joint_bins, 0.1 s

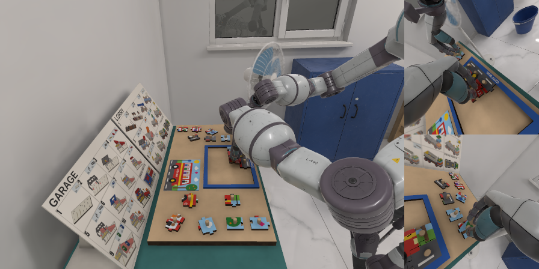R joints 38 44 -39 112 11 -96 83, 643 -318 872, 3 -2 -100, 71 -70 4, 18, tips 21 39 153, 34 77 154, 9 77 154. L joints 69 22 -71 87 72 -66 -41, 655 -96 866, 12 12 -99, 10 99 13, 0, tips 21 -47 153, 34 -69 155, 8 -65 154. Torso joints 538. Base. Camera 648 749 1451, 14 -86 -50, -99 -15 -3

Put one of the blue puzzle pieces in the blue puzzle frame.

128 128 128 127 128 128 128 37 128 128 128 128 128 128 128 128 128 128 128 128 129 127 129 129 0 128 128 128 128 128 128 128 128 128 128 128 128 128
